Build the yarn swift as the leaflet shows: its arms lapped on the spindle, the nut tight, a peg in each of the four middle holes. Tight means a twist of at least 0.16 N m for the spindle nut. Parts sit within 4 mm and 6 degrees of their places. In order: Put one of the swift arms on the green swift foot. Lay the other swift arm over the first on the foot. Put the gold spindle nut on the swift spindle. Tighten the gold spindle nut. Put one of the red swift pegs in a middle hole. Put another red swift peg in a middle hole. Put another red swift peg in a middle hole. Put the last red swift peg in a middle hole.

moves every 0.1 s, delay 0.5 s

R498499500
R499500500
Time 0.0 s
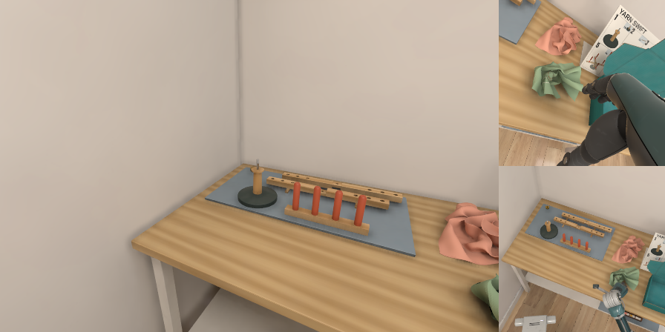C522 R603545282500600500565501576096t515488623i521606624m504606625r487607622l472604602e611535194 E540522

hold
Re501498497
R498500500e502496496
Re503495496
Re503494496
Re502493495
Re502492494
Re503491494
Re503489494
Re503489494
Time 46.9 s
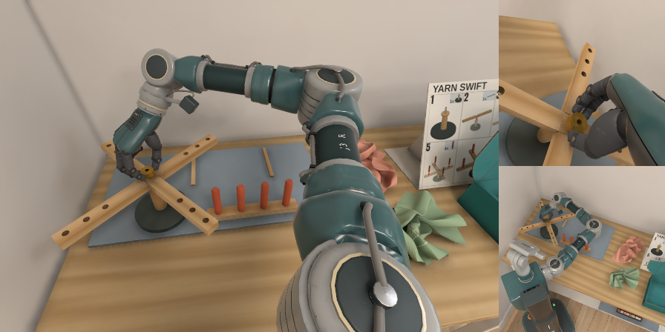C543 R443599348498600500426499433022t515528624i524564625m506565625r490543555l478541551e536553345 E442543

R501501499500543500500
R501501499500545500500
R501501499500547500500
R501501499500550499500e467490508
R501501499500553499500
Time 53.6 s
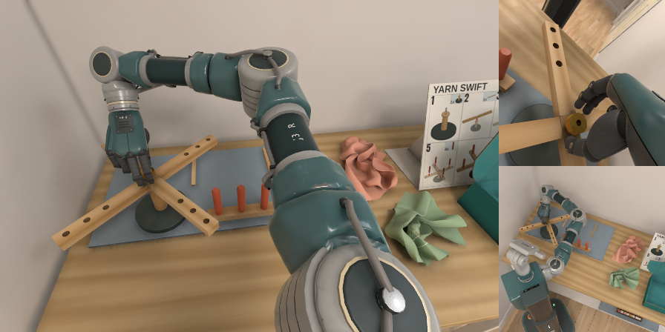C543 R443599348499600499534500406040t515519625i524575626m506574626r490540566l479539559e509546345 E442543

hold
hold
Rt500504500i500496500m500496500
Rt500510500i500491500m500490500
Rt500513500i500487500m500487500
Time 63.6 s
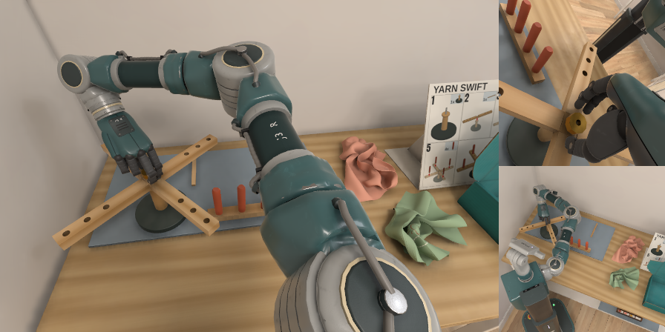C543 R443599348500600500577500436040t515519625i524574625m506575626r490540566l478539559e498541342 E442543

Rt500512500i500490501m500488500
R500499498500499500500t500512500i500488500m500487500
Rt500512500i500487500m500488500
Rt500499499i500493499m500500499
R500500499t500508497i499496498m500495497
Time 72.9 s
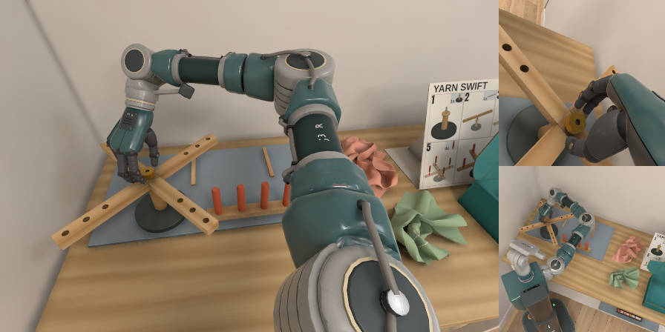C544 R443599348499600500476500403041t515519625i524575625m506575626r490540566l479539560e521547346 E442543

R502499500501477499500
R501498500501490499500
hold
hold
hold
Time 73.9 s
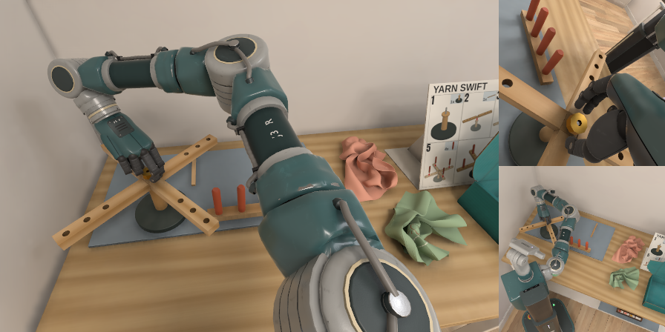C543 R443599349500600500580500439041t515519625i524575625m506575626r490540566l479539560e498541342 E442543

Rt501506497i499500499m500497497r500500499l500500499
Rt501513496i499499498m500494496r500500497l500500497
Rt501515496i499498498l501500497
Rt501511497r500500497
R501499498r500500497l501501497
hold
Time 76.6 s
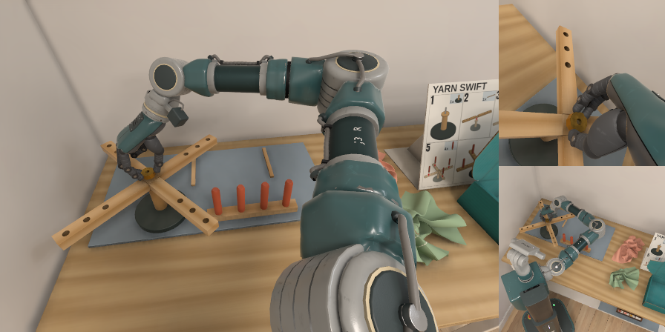C543 R443600348501600500405501468022t515529624i524566625m506566625r490543556l478541551e544547343 E442543

R500499500500547500500
R500499500500550500500
R500500500500553499500e454482506
R500500500500554499500
R500499500500554499500e446479500
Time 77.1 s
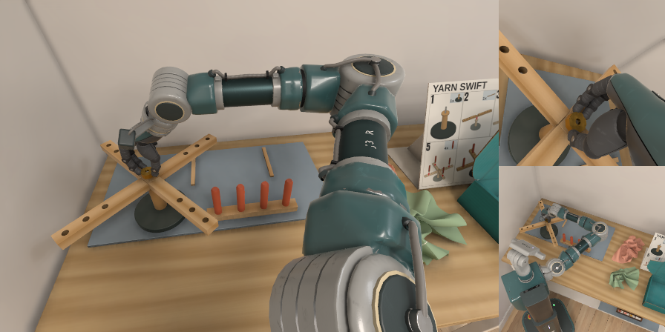C543 R443599348501600500410501543022t515528624i524566625m506565625r490543556l478541551e547549342 E442543

R501500500500554499500
R501500500500554498500m500495499e452489496
R501500500499554498500e456488493
R501500499499554499500e459483489
R502500499500555499500t505516496e465486489
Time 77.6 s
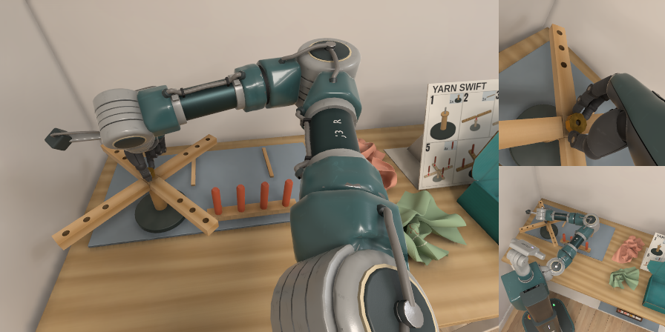C543 R443599349499600500479500598022t514527624i524565625m506564625r490543556l478541551e528542345 E442543

R502500499500549499500e473492491
R502500499499538499500e481493493
R502499499499524499500
Re494496497
R501500499499503500500
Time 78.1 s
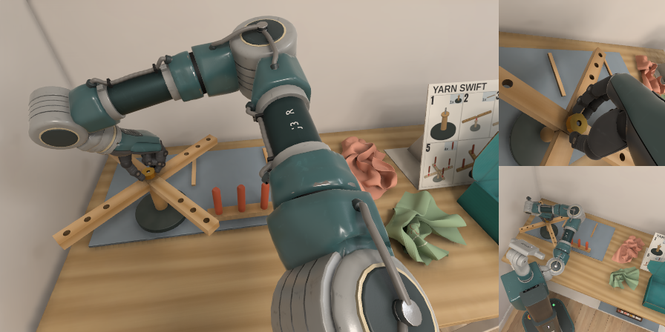C543 R443599349499600500576500565022t512527624i523564625m506565625r490543556l478541551e501533341 E442543

hold
hold
Rt502508498i500498499m500497499
Rt500501500i500500501m500499500
Rt500499500i500501500m500501500
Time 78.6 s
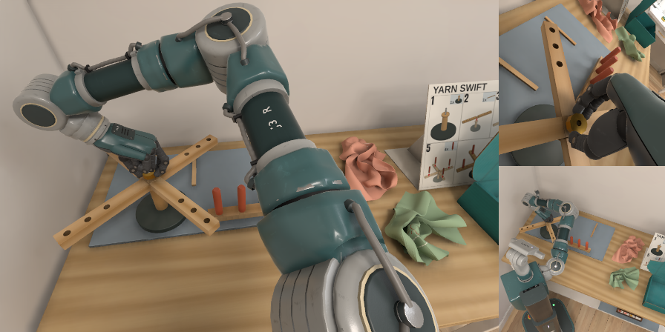C543 R443599349500600501597500523022t513527624i523564625m506564625r490543556l478541551e497531339 E442543

Rt500499500i500502500m500502500
R501500499t501499500i500503500m500503500
Rt501498500i500503500m500503500
Rt502494500i500507500m500508500r500500503l500500502
Rt502493500r500499503l500499503
Rt501496500r500498507l501498506
Rt501499500i500502500r500499504l500499504
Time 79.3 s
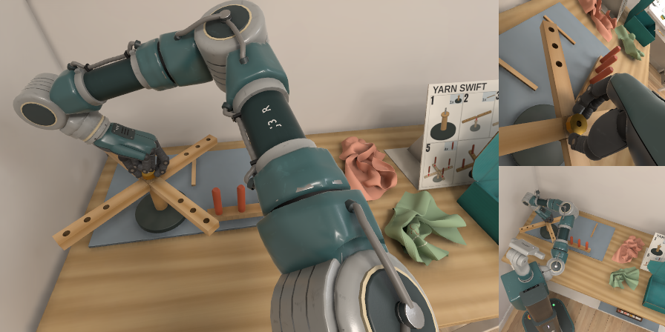C543 R443599349500600500597500522026t513525624i524566625m506566625r490543556l478541551e496530339 E442543

Rt500501500
Rr500500502l500500502
R500499499501496500500
R500499499501490500500r500500502
R501499498500477500500r500500502l500500502
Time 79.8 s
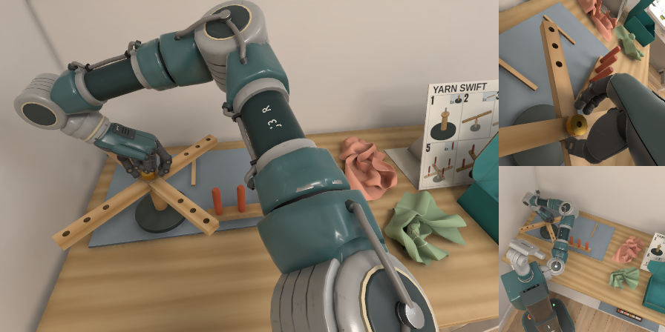C543 R443600349500600500598500522041t515518624i524573625m506574625r490541559l478540554e496530339 E442543

R501499499500461500500
R500499499500451500500e523493503
R500499499501447500500r500499501
R500499498501447500500
R500500498500447500500l501499500
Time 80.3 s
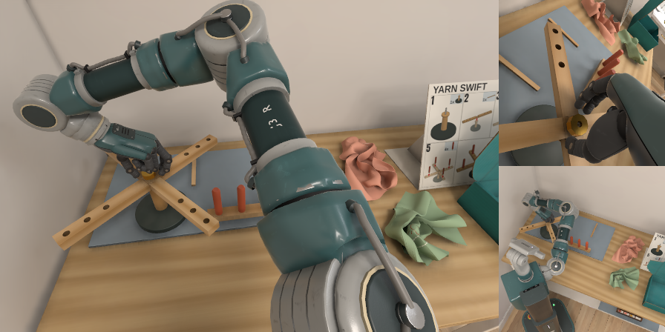C543 R443600349500600500596500529041t515519624i524574625m506575625r490541564l478540558e497530339 E442543

R500500498500447500500e551527511
R501499499501447500500
R501499500501447500500
R500498499500447501500
R500499498500449501500
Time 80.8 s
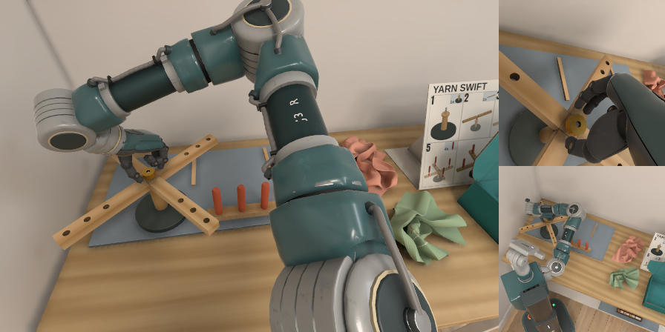C543 R443599349500600500541500591041t515519624i524574625m506575625r490540566l478540560e510528341 E442543

R501499499500451501500
R500500499500454501500
R500499500499457501500
R500499499499459500500e507503498
R500499500500459500500
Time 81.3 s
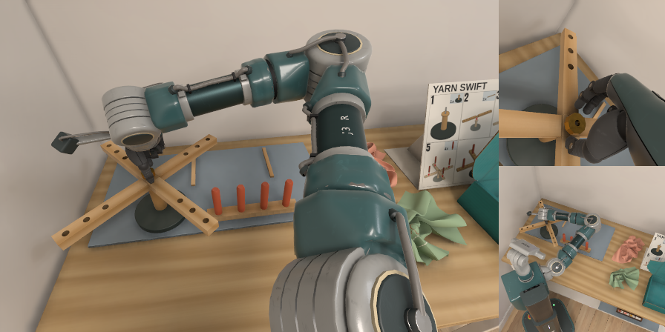C543 R443599349501600500440500580041t515519624i524574625m506575625r490540566l479539560e541544343 E442543

R500499499500458501500
R500500499499457500500e486505505
R500499499500454500500
R500500498500450500500
R500499498500448500500
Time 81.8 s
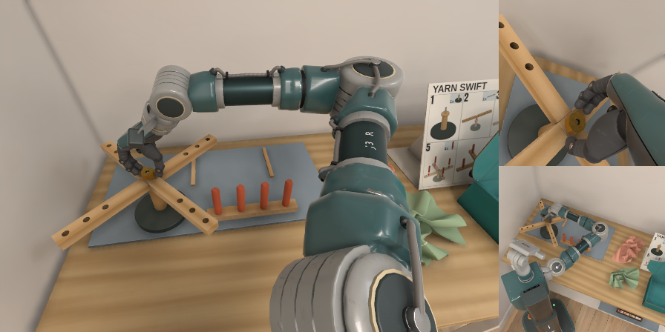C543 R443599348501600500402501518041t515519624i524574625m506575625r490540566l479539560e548548341 E442543

R500500498500447500500
R501500498500446500500e449496504
R501500498500446500500
R501500498501446499500e449492497
R501501498501446499500
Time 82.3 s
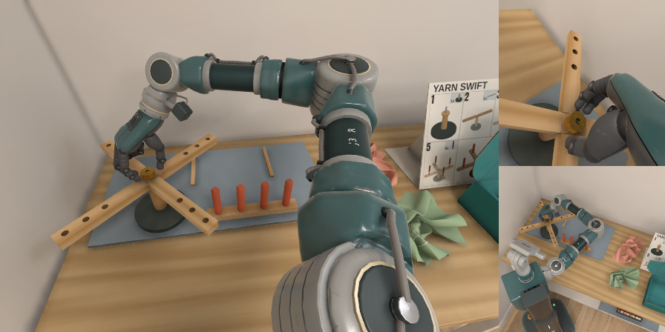C543 R443599348501600501420501440041t515519624i524574625m506575625r490540566l479539560e538548344 E442543

R501499499502446499500e457494493
R501500499502449499500
R501499500502458499500e475491493
R502499500501469499500e484485493
R502498500501483499500
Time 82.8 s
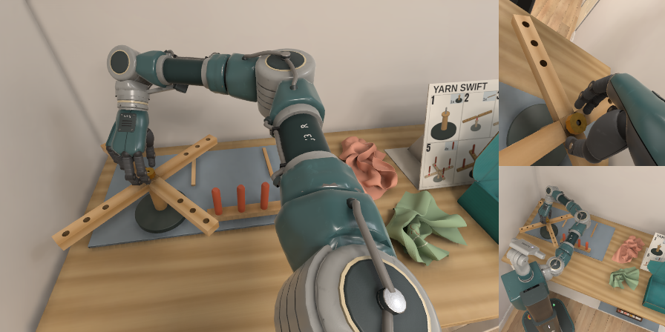C544 R443600348499600499506500400041t515519624i524574625m506575625r490540566l479539560e513546346 E442543

R501499499
hold
hold
Rt500503500i500498500m500497500
Rt500509500i500492500m500491500
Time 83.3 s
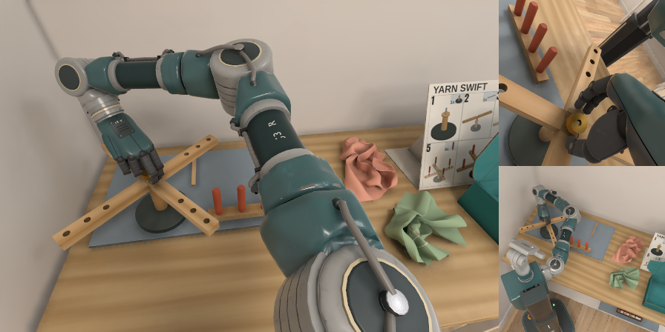C543 R443599348500600499577500436041t515519624i524574625m506575625r490540566l479539560e499542342 E442543

Rt500512500i500489500m500488500
Rt500512500i500489500m500488500
Rt500501500m500495500
Rt501506498i499501499m500498498r500500499l500501499
Rt501513495i499499498m500495496r500500497l500500498
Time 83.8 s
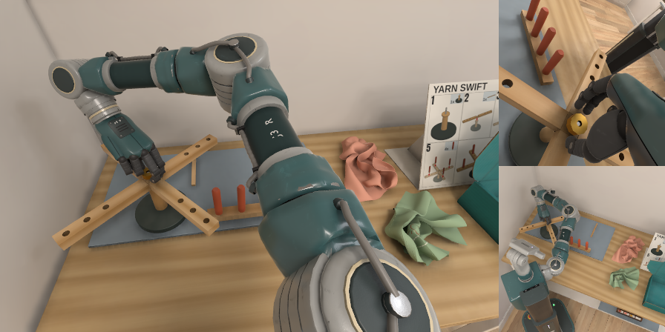C543 R444599349500600500580500439035t515522624i524572625m506571625r490540566l479539560e498541342 E442543

Rt501517495i499497498m500494496l501500497
Rt501515496r500500497l501500497
Rt501515496i499494499m499491497r500500497
Rr500500497l500500498
Rr500500497l500500498
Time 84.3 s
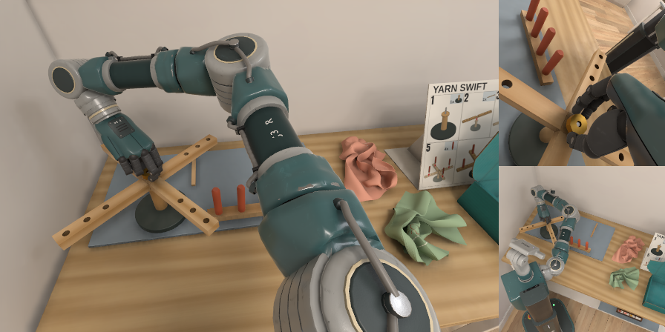C543 R443599349500600500580500439024t515527624i523565625m506566625r490540565l479539559e498541342 E442543

R501499498500501500500r500500497l500500498
R501499498500506500500
R500499498500515500500r499501498l500501498
R500499498500532501500
R500499498500547501500e524503506
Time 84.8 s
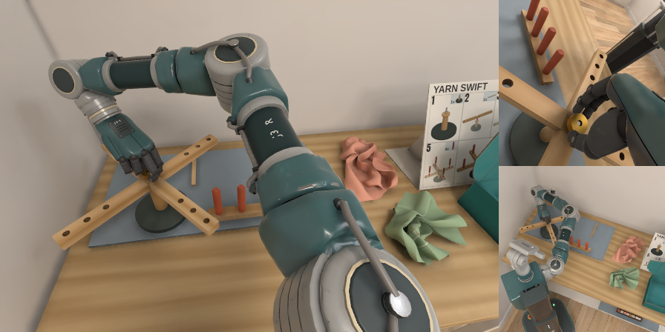C543 R444599349500600500580500439023t515527624i523564625m506566625r491540561l479539555e498541342 E442543

R500499499500555500500r500501499l500501499
R500499499500556500500
R500498499500556501500e548504505
R500498499500556501500t501515496r500502499l500501499
R500499500500556501500e552505499
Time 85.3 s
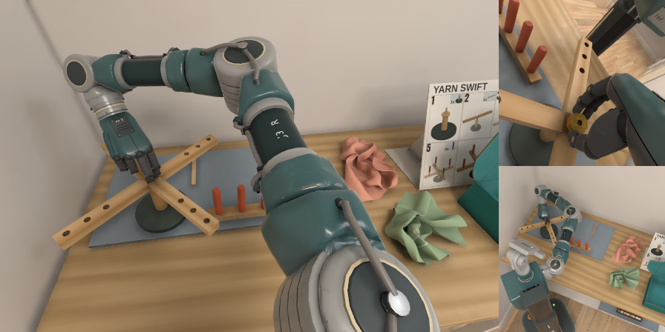C543 R444599348500600500555500417022t515528624i523564625m505565625r490540557l479540552e501542343 E442543

R499498500500555501500
R499498500501553501500
R500498500501551501500e540505492
R500498500501547502500
R499498500501543501500
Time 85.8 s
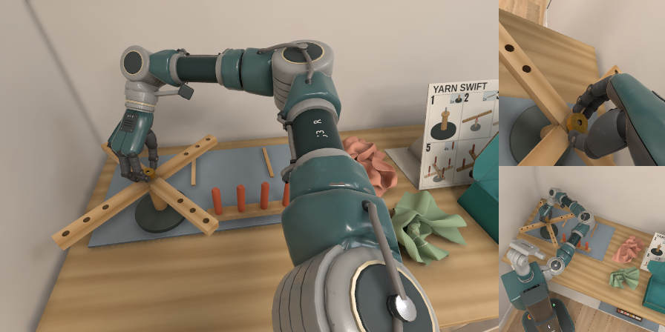C543 R443600348501600500458501409022t515528624i524565625m505566625r490542556l478542551e522544346 E442543

R499498500500542501500
R499499500500541501500
R500498500501541500500e503504500
R500499500501543499500
R500499500500546500500t499514496i499492498e483499505
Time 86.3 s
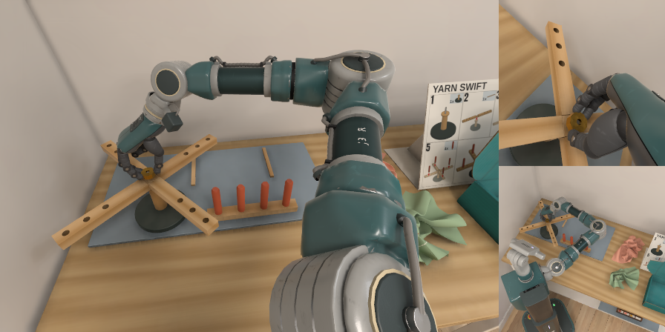C543 R443600348501600500402501479022t515529624i524565625m505565625r490543556l478542551e544546343 E442543

R500499500500548500500
R500500500500551499500
R500499500501555499500i499494498m501494498
R500500500501557499500e446481504
R501500500500557499500e446481500
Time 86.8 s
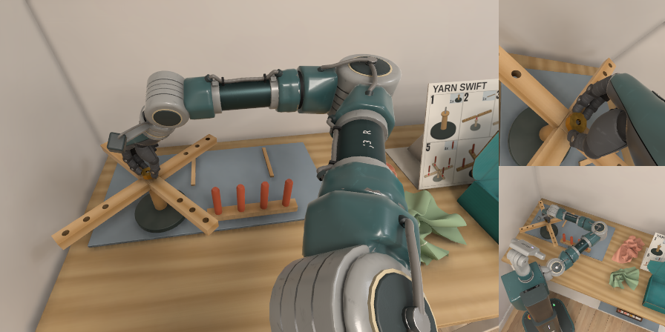C543 R443600349501600500415501553022t516528624i524565625m505564625r490543556l478542551e547548342 E442543

R501499500500556499500
R502500500500554498500t504516496i499496499e453487494
R502500499500544498500e464487493
R501499499500532499500
R501499499500518499500t505517496
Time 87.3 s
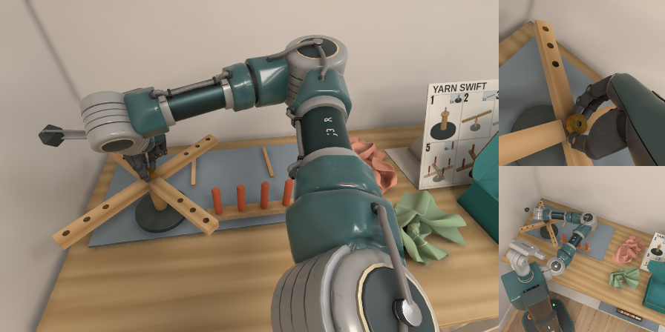C543 R442600349499600500496500600022t512527624i524563625m506564625r490543556l478542551e526542345 E442543

hold
hold
Rt504513497i499497499m500496498
Rt501504499i500499499m500498499
Rt500499500i500501500m500501500
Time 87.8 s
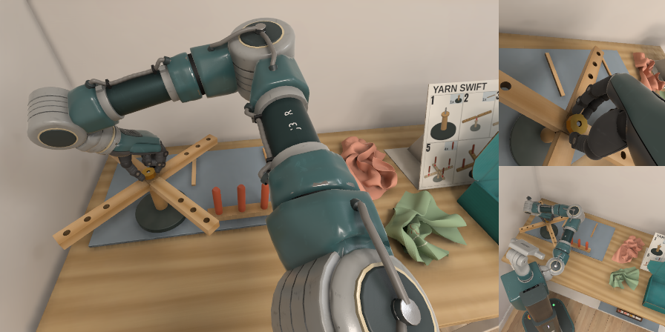C543 R443600349499600501567500574022t512526624i524563625m507564625r490543556l478542551e506536343 E442543

Rt500499500i500501500m500501500
Rt500499500i500502500m500502500
Rt500498500i500503500m500503500
Rt501495499i500506500m500506500r500499501l500499501
Rt502493500i500508501m500507501r500497503
Rt502496500m500506500r500498506l501498505
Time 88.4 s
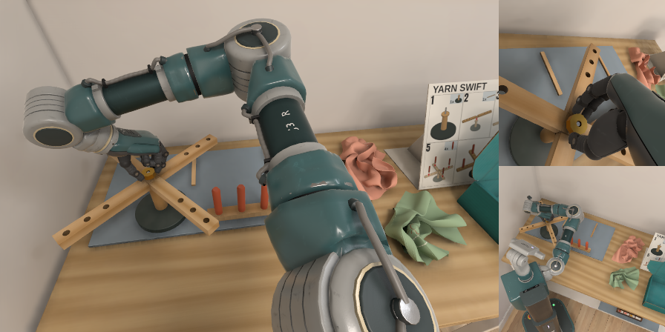C543 R443599349500600501569499573024t512525624i524564624m507565625r490543556l478542551e505536343 E442543

Rt502499500r500499504l501499503
Rt501501500r500500503l501499506
Ri500501500r500500502
R501500499500499500500r500500502l500499504
R501500499500493500500r500500502l500500502
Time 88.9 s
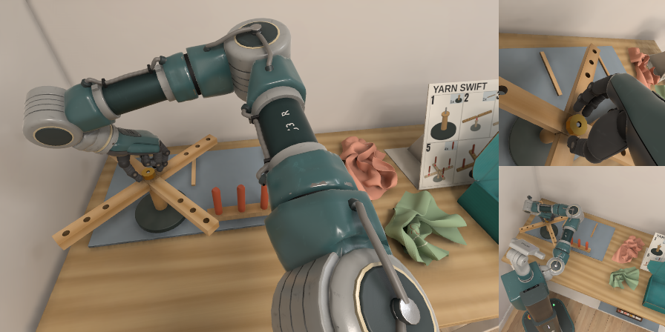C543 R443599349500600501569499573038t513519624i524572625m507572625r490541558l478541552e505536343 E442543

R500499499500485500500r500500502e510497501
R500499498500473500500r500500502
R500499498500462500500r500500502
R501499499500457500500e537503504
R501499499500456500500
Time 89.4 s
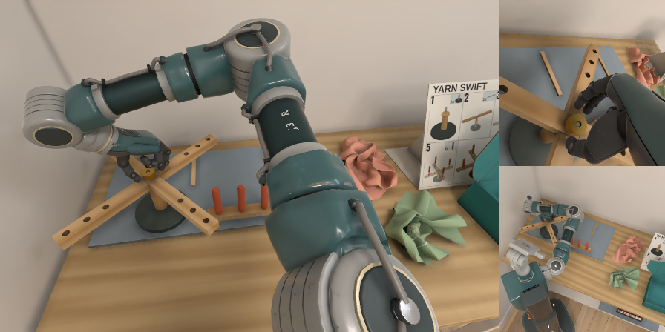C543 R443600349500600501568499573040t515519624i524574625m507574625r490540563l479539558e505536343 E442543

R500499498500456501500
R500499499500456501500
R500499499501456500500e544515498
R500499499501458500500
R500499498500464501500
